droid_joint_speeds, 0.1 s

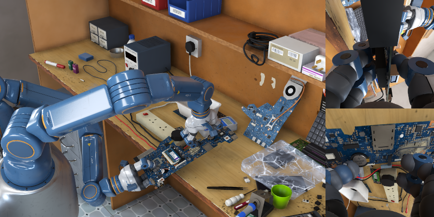R joints 40 46 41 86 -48 49 -152, 574 -290 932, 23 17 -96, -95 24 -19, 51, tips 0 -38 109, 16 35 110, -15 35 110. L joints -5 116 32 91 139 104 -67, 402 -243 843, 86 -40 32, -34 2 94, 7, tips 0 18 115, 16 -12 120, -15 -10 119. Torso joints 169. Camera -288 -1274 1800, 50 70 -50, 81 -59 -2

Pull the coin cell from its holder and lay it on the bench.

[-0.26, -0.03, -0.22, -0.02, -0.17, 0.09, 0.35, 0.69, 0.000, 0.000, 0.000, 0.000, 0.000, 0.000, 0.000, 0.000, 0.000, 0.00, 0.00, 0.00, 0.00, 0.00, 0.00, 0.00, 1.00, 0.000, 0.000, 0.000, 0.000, 0.000, 0.000, 0.000, 0.000, 0.000, 0.000]
